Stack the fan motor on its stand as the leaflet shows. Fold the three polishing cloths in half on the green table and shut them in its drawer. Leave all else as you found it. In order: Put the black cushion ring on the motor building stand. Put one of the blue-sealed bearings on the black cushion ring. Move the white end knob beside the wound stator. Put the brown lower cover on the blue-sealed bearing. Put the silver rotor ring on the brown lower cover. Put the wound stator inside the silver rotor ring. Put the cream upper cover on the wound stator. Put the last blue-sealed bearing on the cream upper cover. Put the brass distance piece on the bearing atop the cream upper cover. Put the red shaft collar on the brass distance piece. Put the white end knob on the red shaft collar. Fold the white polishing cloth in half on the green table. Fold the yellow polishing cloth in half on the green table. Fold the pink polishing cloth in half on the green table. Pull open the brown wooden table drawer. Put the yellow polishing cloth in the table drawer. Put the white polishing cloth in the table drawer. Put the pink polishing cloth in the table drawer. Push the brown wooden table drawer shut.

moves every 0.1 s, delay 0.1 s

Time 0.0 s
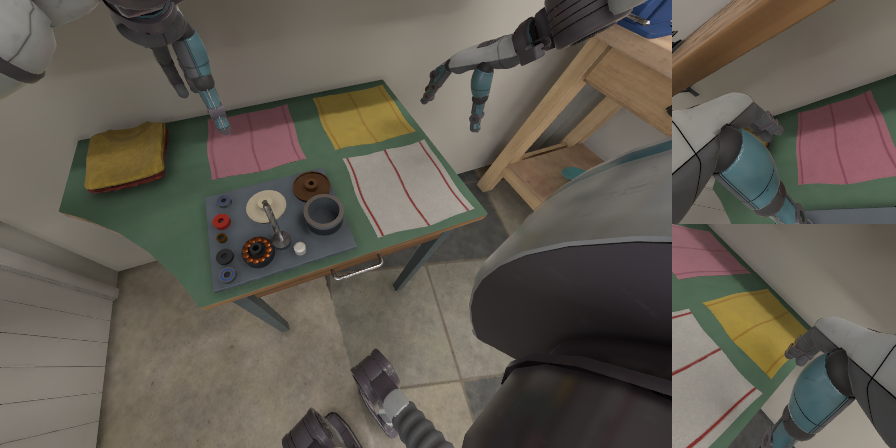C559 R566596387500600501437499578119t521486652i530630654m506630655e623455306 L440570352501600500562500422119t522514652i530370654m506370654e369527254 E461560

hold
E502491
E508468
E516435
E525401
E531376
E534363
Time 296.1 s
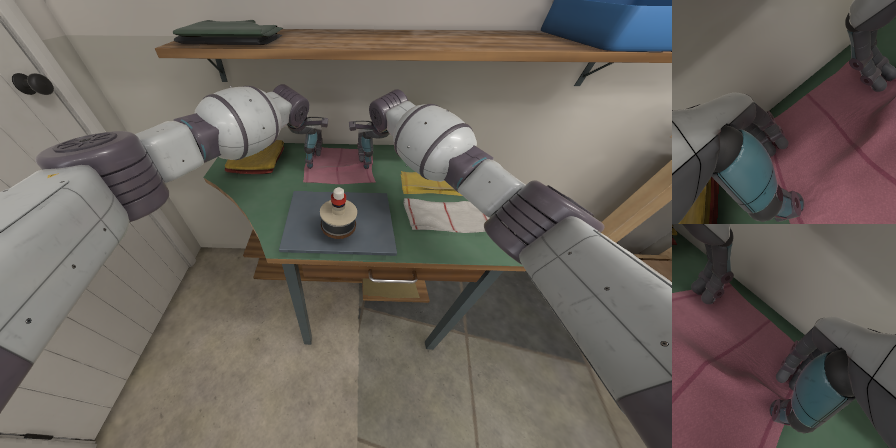C546 R525622451500600501488500599025t522536653i530582655m506582654e580576322 L477623454500600500480500402065t521485653i530399655m505399654e412558330 E502546

hold
L500503500t500501500
L500504500
L500504500
L500503500
hold
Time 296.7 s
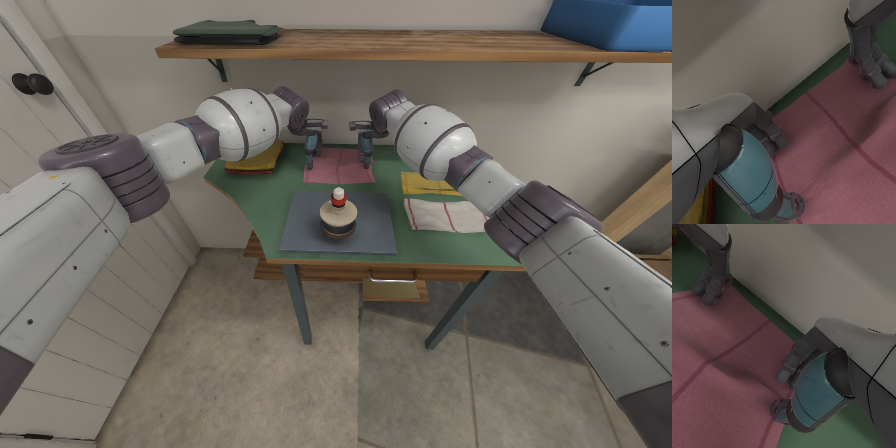C546 R525622451500600501488500599025t522536653i530582655m506582654e580576322 L477624453500600500480500402068t521486653i530398655m505398654e413558330 E502546

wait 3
Lt500499500i500502500m500502500
Lt500496500m500501500
Lt500498500i500501500
Li500501500
Lt500496500i500503500m500502500
Lt500493500i500505500m500503500
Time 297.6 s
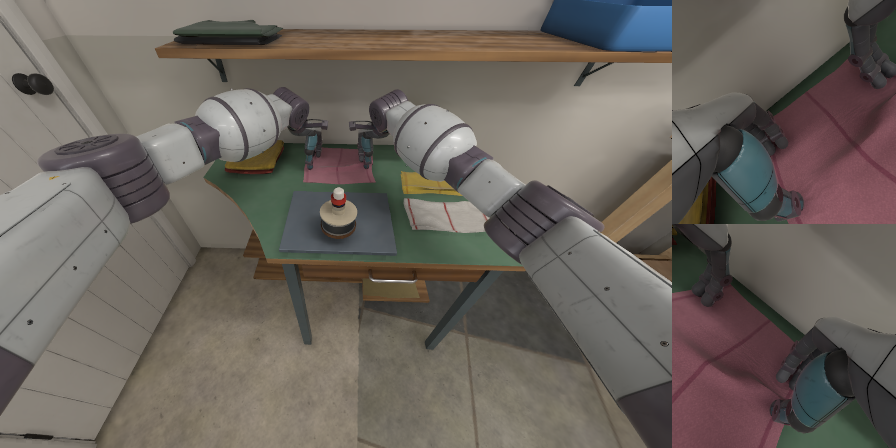C546 R525622451500600501488500599025t522536653i530582655m506582654e580576322 L477624453500600500480500402065t522484653i530400655m505398654e412558330 E502546

hold
Lt500494500i500504500m500504500
Lt500495500i500504500m500505500
Li500504500m500505500
Lt500496499i500504499m500505499
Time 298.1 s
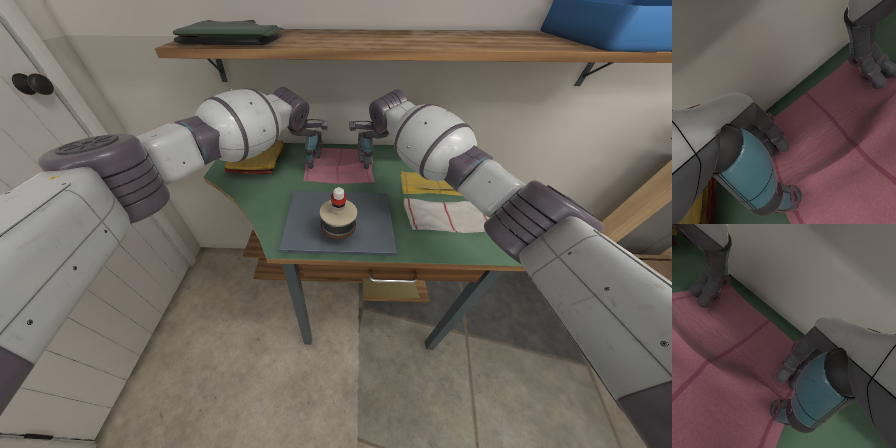C546 R525622451500600501488500599025t522536653i530582655m506582654e580576322 L477624453500600500480500402051t522475653i530406655m505401654e412558330 E502546

Lt500496499i500504499m500505499
Lt500496500i500504500m500505500
Lt500497500
Lt500497500i500503500m500503500
Lt500496499i500504499m500503500
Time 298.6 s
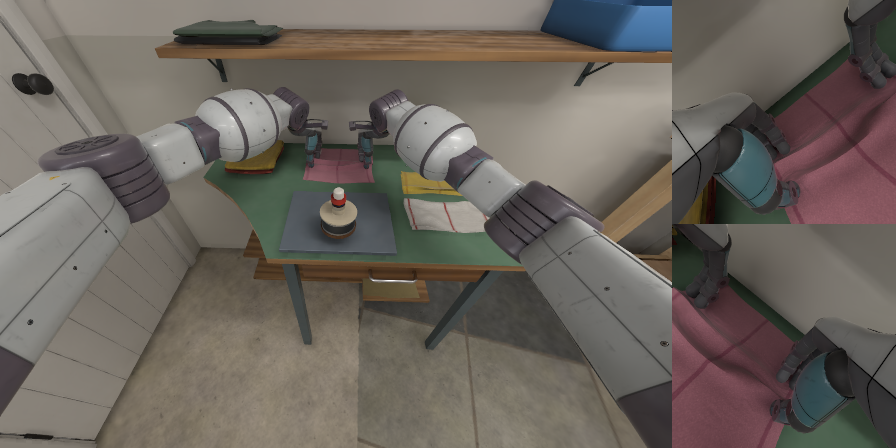C546 R525622451500600501488500599025t522536653i530582655m506582654e580576322 L477624453500600500480500402040t522470653i530411654m505408654e412558330 E502546

Lm500503500
Lt500497500i500503500m500503500
Li500502500
Lt500498500i500502500m500502500
Lt500497500i500503500m500503500
hold
Lt500497500i500502500m500503500
Lt500497500i500503500m500503500
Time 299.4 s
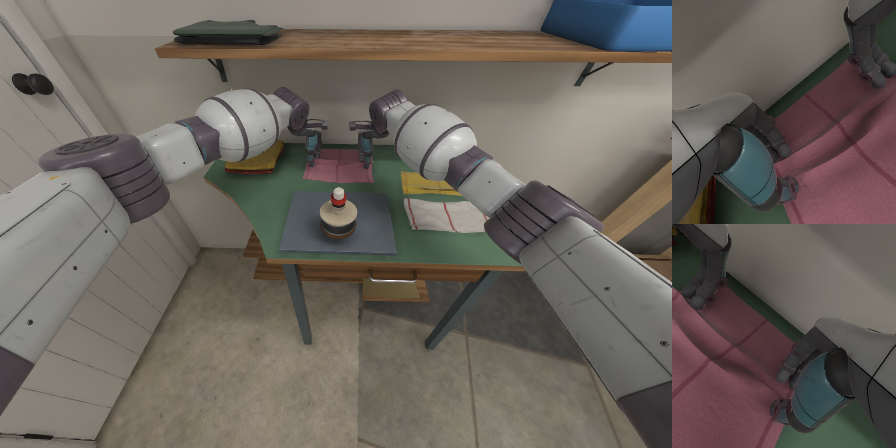C546 R525622451500600501488500599025t522536653i530582655m506582654e580576322 L477624453500600500480500402030t522465652i530417654m506413654e412558330 E502546

hold
Lt499497500i500503500m500503500
Lt499498500
Lt499500500i500501500
Lm500502500
hold
Rt500499500 Lt500501500m500501500
L500500501t499503501i500499501
hold
Rt500499500 Li500499501m500501501
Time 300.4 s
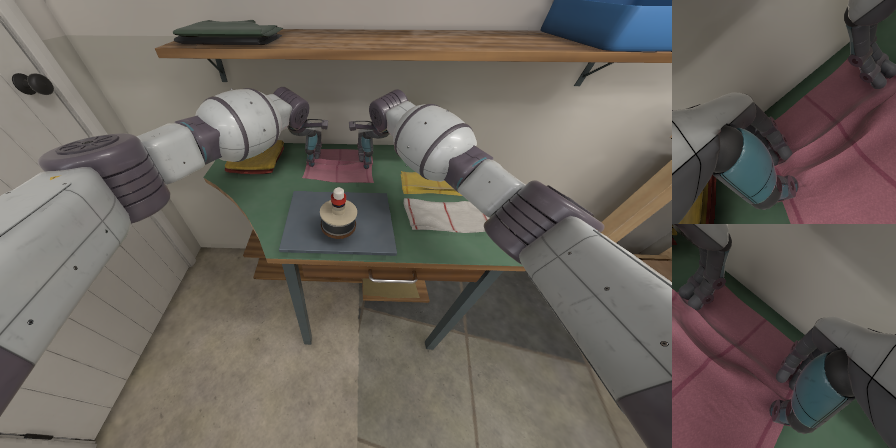C546 R525622451500600501488500599026t522536653i530582655m506582654e580576322 L477624454500600500480500402026t522465653i530419655m506418654e413558330 E502546

Rt500501500i500497499 Lt500499500i500501500
L500501501t500496499i500502499
Rt500505499i500495499m500499500 Lt501492498i500505499m500501499
Rt500506499i500495499 Lt500494499i500504499
Rm500499500 Lt500495499m500501499
Rt500504499i500496499m500499500 Lt500496500i500502500
Rm500498500 L500500501t500497499i500502500m500501500
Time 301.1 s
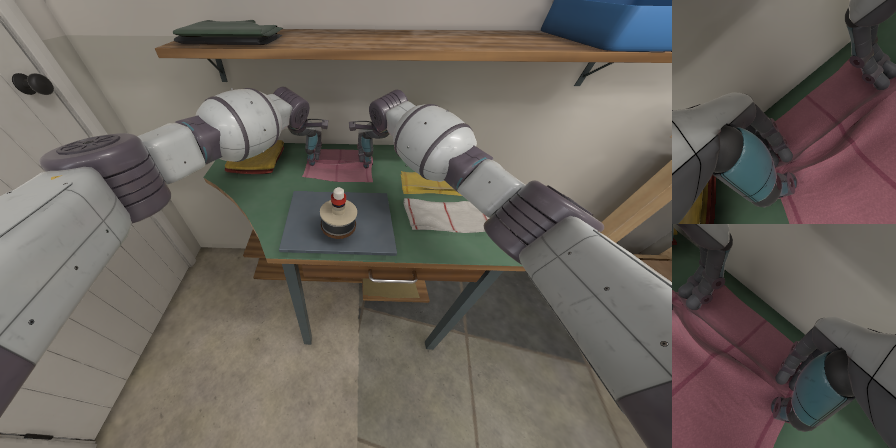C546 R525622451500600500488500599019t522541652i530579654m506581654e580576322 L477624454500600500480500402017t522459652i530424654m506420654e413558330 E502546

Lt500497499
Ri500498500 Lt500497499i500502499m500502500
Rt500501500 L500501501
Li500501500
Rt500501500i500498500m500499500
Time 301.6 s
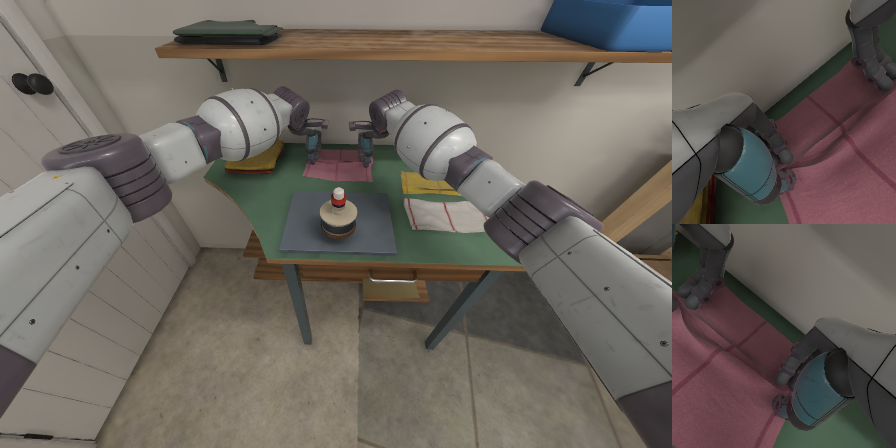C546 R525622451500600500488500599014t522543652i530576654m506579654e580576322 L477624454500600500480500402010t523455651i530427653m506422654e413558330 E502546

Rt500501500m500498500
Rt500501500 Li500501500
Rt500502500i500497499 Lt499499500m500501500
Rm500499500 L500500501
R500501501
Rt500501500i500498500m500499500 L500501501t500499500i500501500
Ri500498500m500499500 L500501501m500501500
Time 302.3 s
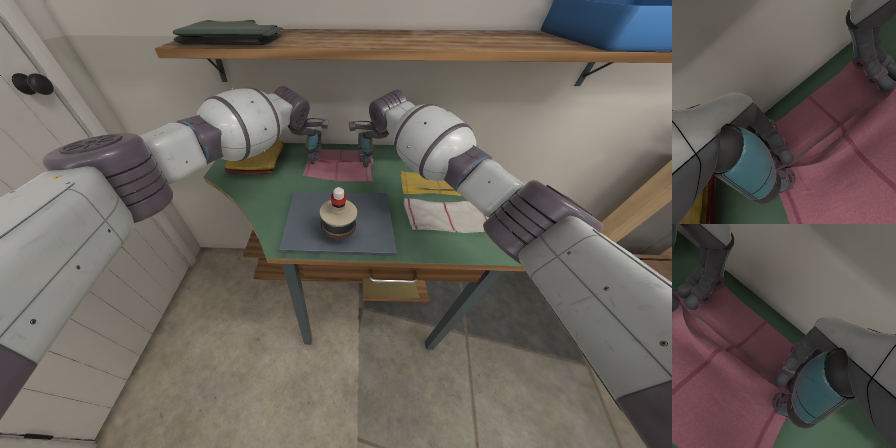C546 R525623451500600500488500599009t522545652i530574653m506577654e580576322 L477624454500600500480500402008t522454651i530428653m506423654e414558330 E502546

Rt500501500
Rt500501500i500498500m500499500 Li500501500
Rt500501500 Lt500499500
Rt500501500i500497500m500498500
Rt500501500 Lm500501500
Rt500502500 Li500501500
Ri499497499m500499500 L500501501
Rm500499500 Lt500499500
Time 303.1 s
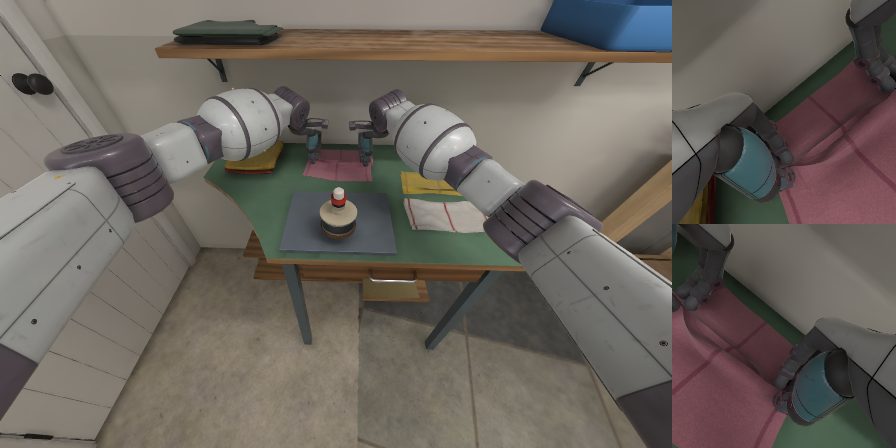C546 R525622451500600500488500599005t522548652i530572654m506574654e580576322 L477624455500600500480500402005t522452651i530429654m506425654e414558330 E502546

Rt500502500i500496499m500498500 Li500501499
Lm500501500
R500501500 Li500501500
Rt500502499i500497499m500499499 L500500500
hold
Rm500499500 Lt500499500i500501500
Rt500504499i500496499m500499500 Lt500496499i500503499m500501500
Rt501511497i499491497m500496499 Lt501489496i500508497m500504498
Rt501516494i499488495m500495498 Lt501484494i500512496m500506498
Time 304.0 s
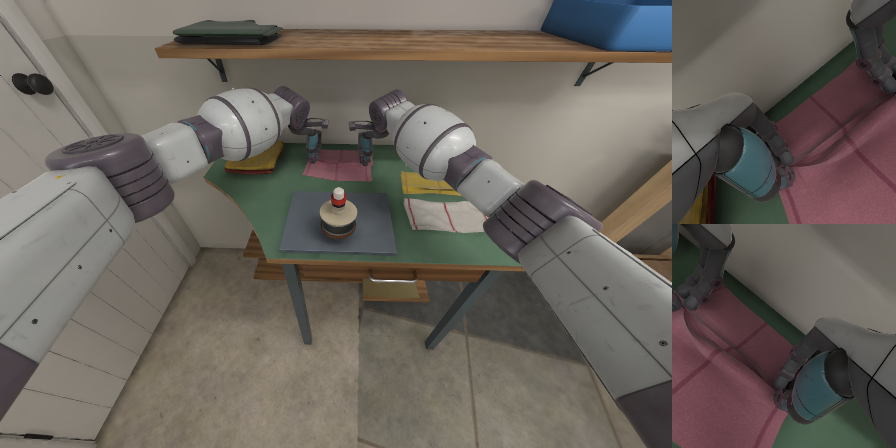C546 R524623451500600500488500599000t523551651i530569654m506571653e580576322 L477624455500600500480500402002t522451651i530430654m506426654e414558330 E502546

Ri499489495m500495498 Lt501485494
Rt502514495i500488496
Lt502485495i499512495m500503499
Rt503513495m500498500
Ri499487495m500497500 Li499513495m500503499
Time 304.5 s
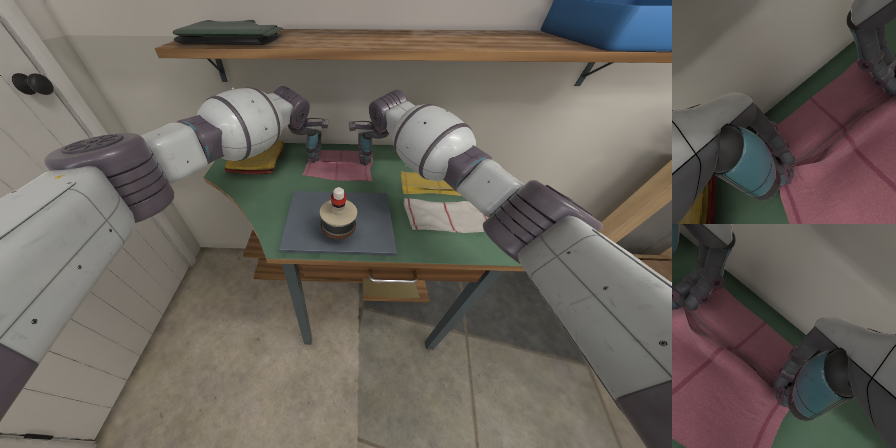C546 R525623451500600500488500599000t521556650i530568654m506566652e579576322 L477624455500600500480500402000t522448650i530431654m506430652e414558330 E502546

Rt503514494 Lt502485495i499514495m501504499
Ri499486495m500497499 Lt502485494
R500499500 L500500500i500515494
R500498500t503515494 L500499500t502484494i500515494m500505498
R500496501i499486494 L499497500501500500500
R500495500501500501500 L499496500
R500494499502500501500 L500494500502500500500i499515494
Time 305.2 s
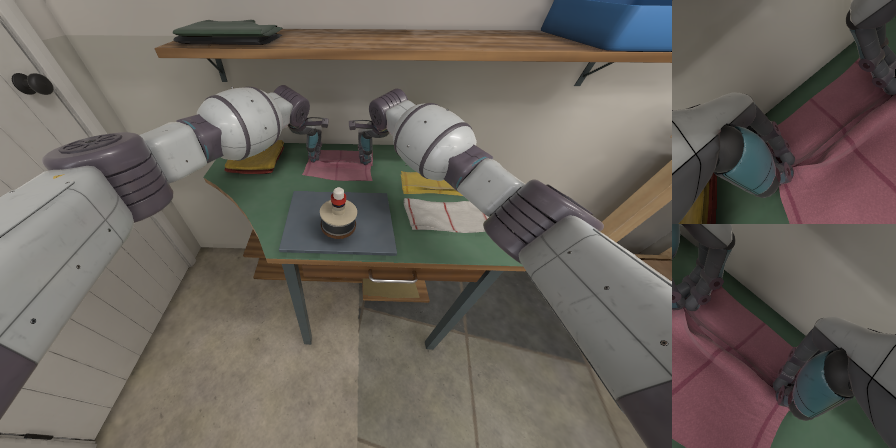C546 R524622451500600500488500599000t521555651i530567654m506564652e580575322 L477623454500600500480500402000t522447651i531431654m506431653e413558330 E502546

R501494499502500500500i500486494 L501493500502500499500
R501493500502500500500e506497499 L500492500502500499500
R500494500502500500500e506497499 L499494500502500500500t502483493m500504498
L500496499
hold
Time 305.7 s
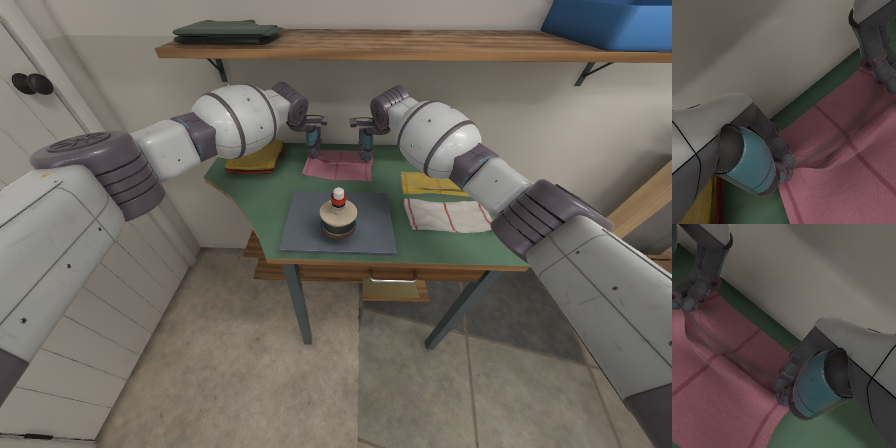C546 R525618451500600504488496599000t521555651i530566654m506564652e583575322 L477620455501600504480504402000t521445651i531434653m506431653e411557329 E502546

hold
R499500500t502509497i499491496m501500500 Lm501504499
Rt501501499i500496498m500502501
Rt500495501i501500500m500504502
Li498512495
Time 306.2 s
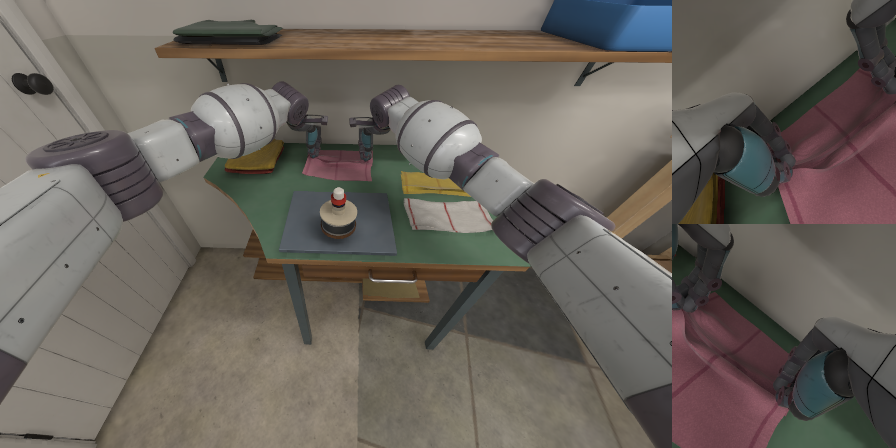C546 R524618451500600504488496599000t521554651i530567654m506566653e583575322 L477619454500600504480504402000t521445651i531434653m506432653e410557329 E502546

R499502500t500495501i500502501m500503501
R499504500499500500500t500494501i500504501m500503501
R499505500498500500500t500491501i500507500m500506500
R499504500498500500500t501495501i500504500m500503500 Li500513495
R500504500498500500500t501495501i500505500m500504500
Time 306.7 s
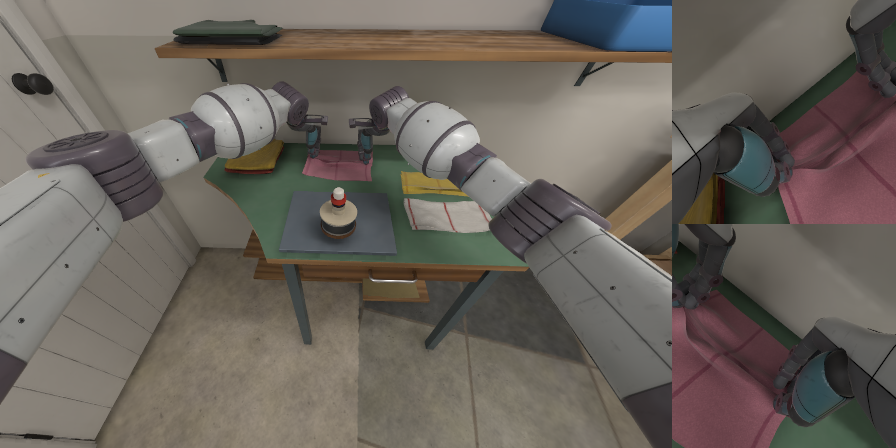C546 R524620451500600502488498599008t520544653i531572655m506572654e582575322 L477619454500600504480504402000t521445651i529433654m506432653e410557329 E502546

R501504500498501500500t500495500i500505500m500504500
R501505500t500497500i499503500m500504500 Lm500505498
R500505500
R499504500
R499503500t500498500i500502500m500502500
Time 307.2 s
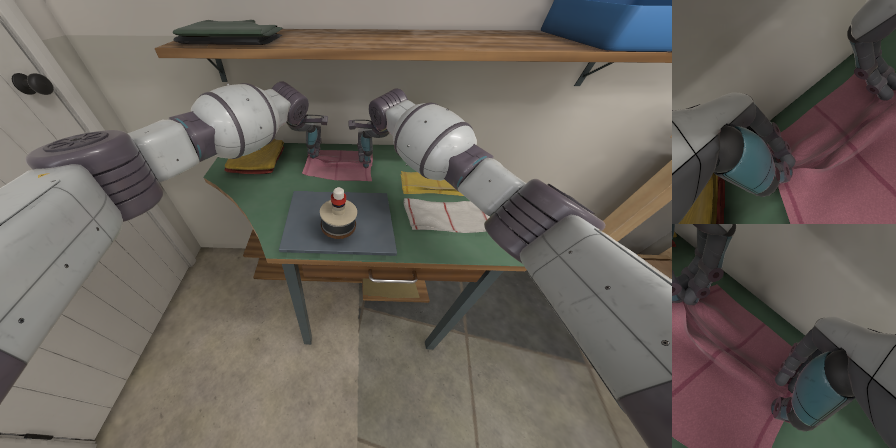C546 R524622451500600500489500599018t521539653i530577655m506577654e580575322 L477619454500600504480504402000t521445651i530434654m506432653e410557329 E502546

R500502500
hold
Rt501498500i500502500
Rt501496500i500504500m500502500
Rt501495500i500505500m500503500
Rt500495501i500505501m500504501
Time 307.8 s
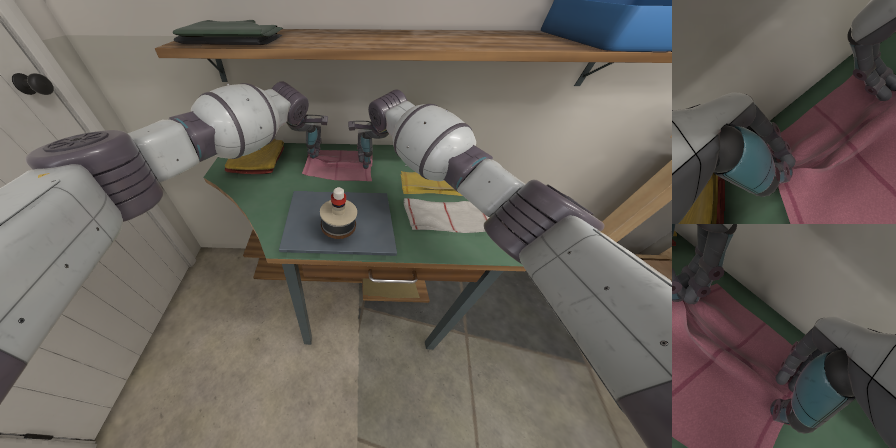C546 R524622451500600500489500599023t521537653i530580654m506579654e580575322 L477619454500600504480504402000t521445651i530434654m506432653e410557329 E502546

Rt500494501i500505501m500505501
Rt500493501i500506501m500506501
Rt500493501i500506500m500507500
Ri501505500
Rt500496500
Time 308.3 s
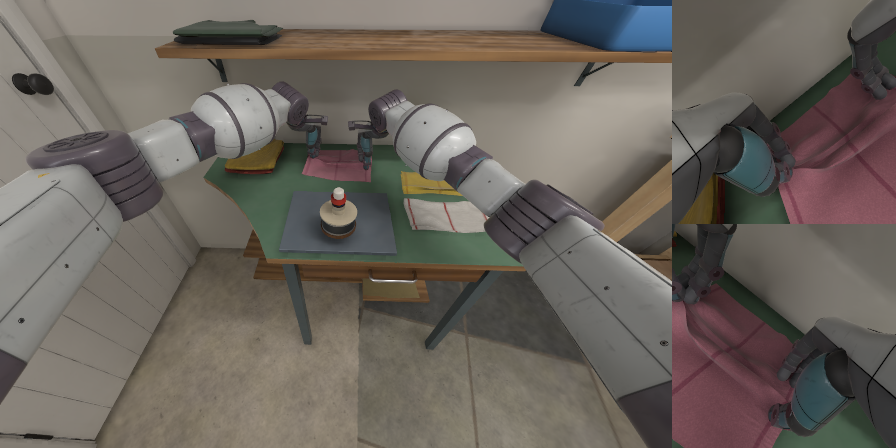C546 R524622451500600500489500599036t521530654i530587655m506587654e580575322 L477619454500600504480504402000t521445651i530434654m506432653e410557329 E502546

Rt500494500i500502500m500502500
Ri500501500m500501500
Rt500494500i500502500m500502500
Rt500495500i500502500
Rt500494500i499504500m500504501
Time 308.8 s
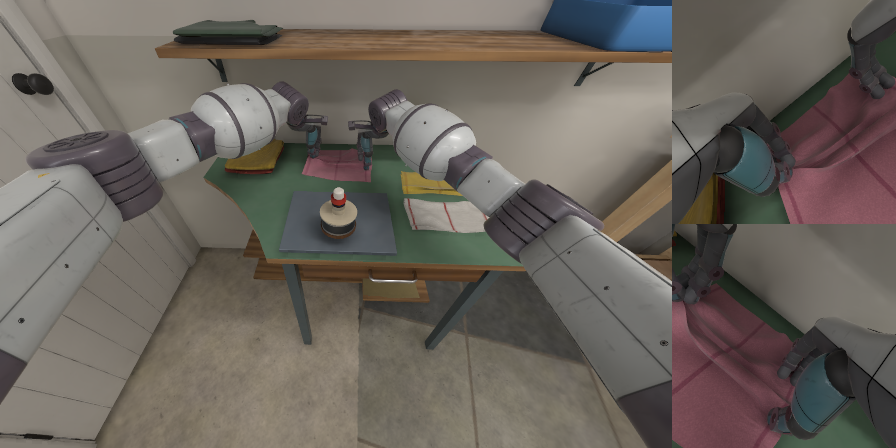C546 R524622451500600500489500599043t521526653i530589655m506589654e580575322 L477619454500600504480504402000t521445651i530434654m506432653e410557329 E502546

Ri499504500
Rt500495500i500505500m500505501
Rt500495500i500502500m499506500
Ri500501500m499507500
Rt501496500i500501500m500508500
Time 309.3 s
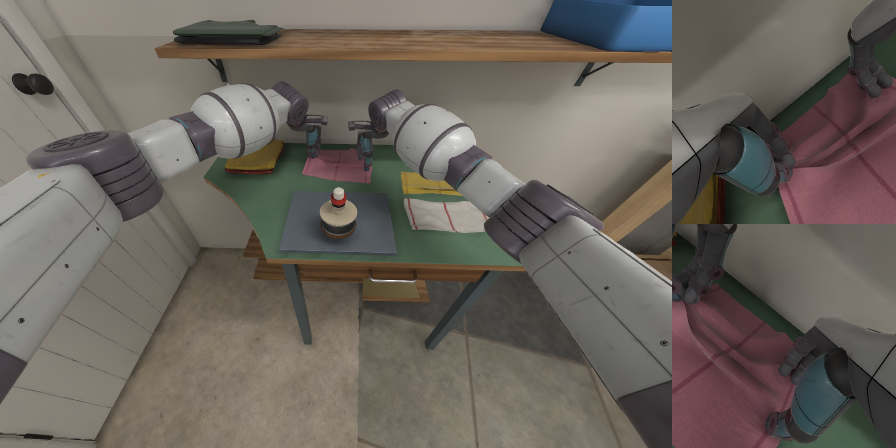C546 R524622451500600500489500599054t521519653i530594655m506593654e580575322 L477619454500600504480504402000t521445651i530434654m506432653e410557329 E502546

Rt501495500i500503500m500508501
Ri500504500m500506500
Rt500495500i501505500m500505500
Rt500496500i500503500m500505500
Rt500495500i500504500m500505501
